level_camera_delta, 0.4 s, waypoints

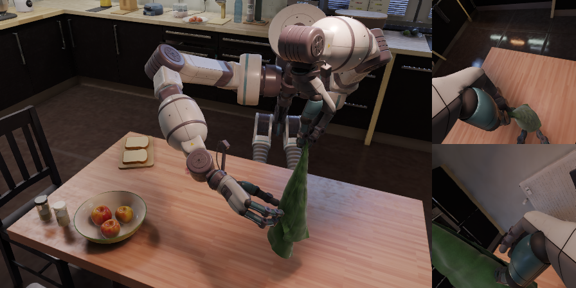R 178 675 751, 94 35 -1, -2 0 -100, 30, tips 21 33 153, 30 83 155, 6 84 154. L 241 474 793, -30 93 -23, -82 -37 -43, 0, tips 22 -53 154, 31 -66 155, 5 -60 155. Camera 937, 1 53 85, 100 -2 0

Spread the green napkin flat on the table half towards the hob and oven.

R509501480500501499500t500500500i500500500m500500500 L500500500t505460480i497527486m501513492
